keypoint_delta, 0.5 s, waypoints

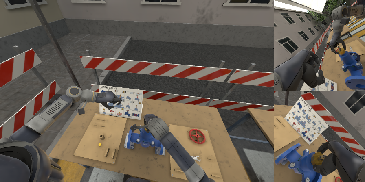R 66 619 308, 0 100 -1, -6 1 100, 41, tips 15 19 124, 25 74 125, 7 76 125, -10 43 56, -22 42 51. L -124 518 391, 44 89 9, -87 45 -18, 13, tips 18 -27 107, 17 -67 107, 6 -43 74, -10 -40 66, -22 -39 59. Base. Camera 1640, 0 70 71, 100 0 0

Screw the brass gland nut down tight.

R500500502465500526537499474t504535489i497483496m499481494r500500500l500500500 L501500500495502500503498502t500500500i500500500m500500500r500500500l500500499 B500500500
